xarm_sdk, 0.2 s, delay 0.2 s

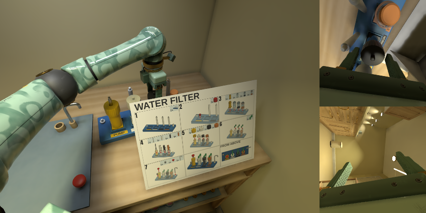R -191 -203 744, -79 54 29, 0 -47 88, 110. L 562 202 1021, 0 0 -100, -69 -72 0, 65. Base. Camera 127 27 1425, 67 23 -71, 33 -94 0
right.set_servo_cartesian([-190.5, -203.4, 744.3, 71.7, 22.0, -131.4])
right.set_gripper_position(850)
left.set_servo_cartesian([562.3, 201.5, 1021.3, 179.9, 0.1, -43.6])
left.set_gripper_position(505)
base.move(0.0, 0.0, 0.0)

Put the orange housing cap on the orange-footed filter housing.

right.set_servo_cartesian([-190.7, -203.4, 744.3, 71.7, 22.0, -131.4])
left.set_servo_cartesian([564.8, 248.3, 1074.5, 179.8, -1.1, -28.1])
left.set_gripper_position(551)
